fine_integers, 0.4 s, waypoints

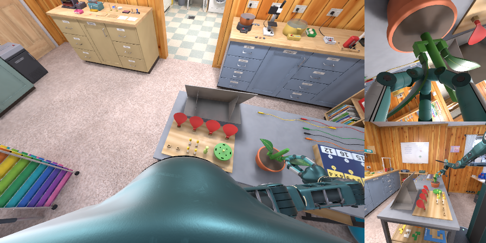R 304 -532 155, 79 17 -60, 40 60 70, 2, tips 0 -12 152, 7 4 150, -7 4 150. Base. Camera 99 2 819, 53 2 -85, 3 -100 0
30396,-53184,15526,9324,21016,6849,236,0,-1165,15236,724,418,15041,-729,421,14997,0,0,0

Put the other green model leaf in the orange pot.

30392,-53185,15509,9336,21020,6836,1457,0,-1862,15256,1439,784,15148,-1424,876,15103,2,0,-4
